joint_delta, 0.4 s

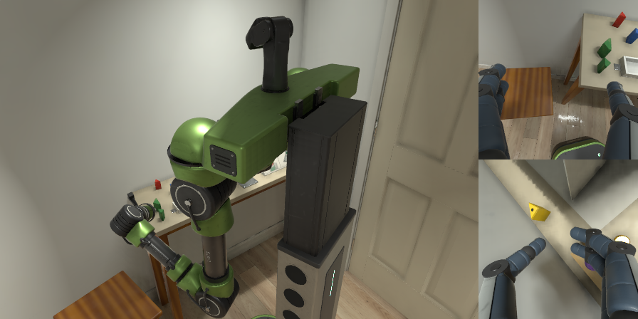R joints 24 35 63 121 60 41, 622 -638 914, -15 -54 -83, -49 77 -40, 32, tips 0 -25 146, 12 24 146, -12 24 146. L joints 10 -7 132 56 -94 67, 521 160 987, 74 -20 -65, -26 -97 0, 126, tips 0 75 145, 12 -74 147, -12 -74 147. Torso joints 603. Base. Camera -368 665 1791, 53 -68 -51, -80 -60 -3

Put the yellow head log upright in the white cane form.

R561518454562396441501t500500500i500501500m500501500 Li500500500m500500500
